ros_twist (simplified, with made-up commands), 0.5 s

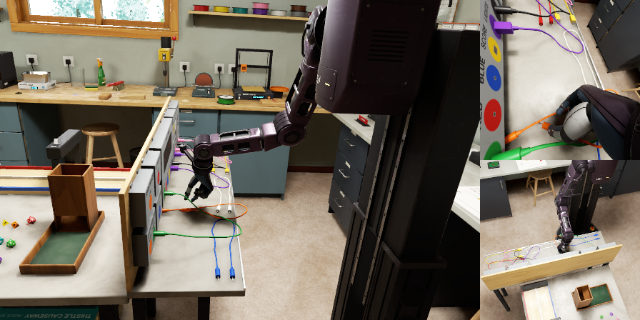R 407 -333 48, 52 20 -83, -59 -62 -52, 11, tips 13 22 104, 13 56 105, 5 36 62, -8 34 55, -18 33 50. Base. Camera 359 706 611, -10 -92 -38, -100 8 6

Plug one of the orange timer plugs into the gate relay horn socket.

twist: {linear: {x: 0.012, y: 0.019, z: -0.029}, angular: {x: -0.03, y: 0.05, z: 0.04}}
gripper: {position: 0.011}
thumb: {thumb_x: 0.000, thumb_y: 0.000, thumb_z: 0.000}
index: {index_x: 0.000, index_y: 0.000, index_z: 0.000}
middle: {middle_x: 0.000, middle_y: 0.000, middle_z: 0.000}
ring: {ring_x: 0.000, ring_y: 0.000, ring_z: 0.000}
little: {little_x: 0.000, little_y: 0.000, little_z: 0.000}
cmd_vel: {linear: {x: 0.000, y: 0.000}, angular: {z: 0.000}}
